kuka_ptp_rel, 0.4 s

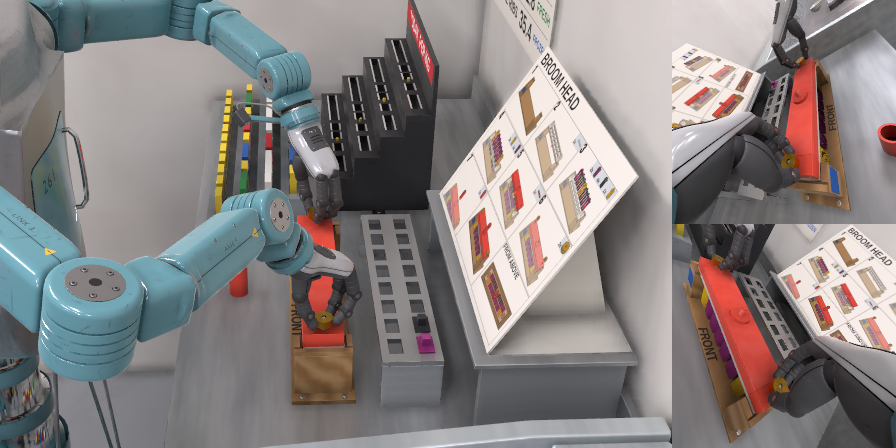R joints 83 50 -89 112 55 -56 42, 509 -158 122, 0 -1 -100, 88 48 -1, 17, tips 15 31 124, 24 63 125, 6 64 125. L joints 86 46 -91 103 79 -47 4, 508 129 123, 0 1 -100, -58 81 1, 17, tips 15 -31 124, 24 -64 126, 6 -62 125. Torso joints 320. Base. Camera 461 -1185 899, 5 85 -52, 100 -5 2

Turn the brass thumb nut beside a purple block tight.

R: PTP_REL {A1 -3.59, A2 -9.82, A3 3.52, A4 1.37, A5 -13.60, A6 -29.84, A7 39.91}
R: GRIP(2.8)
L: PTP_REL {A1 -3.02, A2 -8.59, A3 7.16, A4 -20.04, A5 27.86, A6 -18.55, A7 -56.81}
L: GRIP(2.5)
